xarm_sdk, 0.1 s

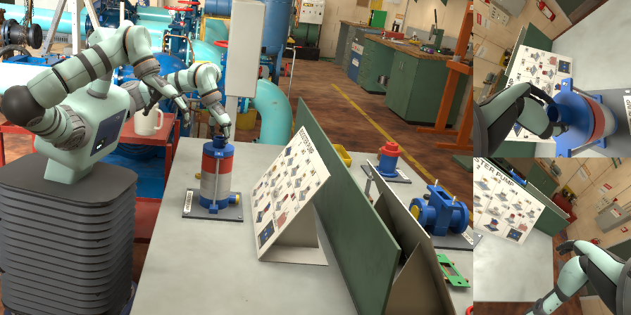R 469 -331 356, -1 0 -100, 97 -26 -1, 81, tips 13 -23 96, 18 100 97, 3 101 98. L 542 -48 229, -1 20 -98, -89 45 11, 21, tips 14 -16 104, 16 -61 105, 6 -38 53. Base. Camera 849 -1354 690, -17 92 -36, 97 22 10
right.set_servo_cartesian([468.6, -331.0, 356.1, -179.6, -0.1, 75.0])
right.set_gripper_position(850)
right.move_thumb(12.7, -22.7, 96.4)
right.move_index(18.0, 100.3, 96.9)
right.move_middle(3.4, 101.3, 98.4)
left.set_servo_cartesian([542.4, -47.8, 229.2, 173.9, 10.0, -118.0])
left.set_gripper_position(222)
left.move_thumb(14.1, -15.6, 104.3)
left.move_index(15.8, -60.5, 105.4)
left.move_middle(5.6, -38.1, 52.7)
base.move(0.0, 0.0, 0.0)

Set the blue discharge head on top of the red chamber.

right.set_servo_cartesian([469.2, -331.4, 355.8, -179.5, -0.1, 75.0])
right.move_thumb(12.8, -22.5, 96.5)
right.move_index(18.1, 100.1, 97.0)
right.move_middle(3.4, 101.4, 98.3)
left.set_servo_cartesian([542.3, -49.1, 229.6, 173.6, 9.9, -117.9])
left.set_gripper_position(64)
left.move_thumb(20.5, -49.6, 92.2)
left.move_index(17.0, -31.0, 94.5)
left.move_middle(5.6, -38.2, 52.7)
base.move(0.1, 0.2, 0.0)
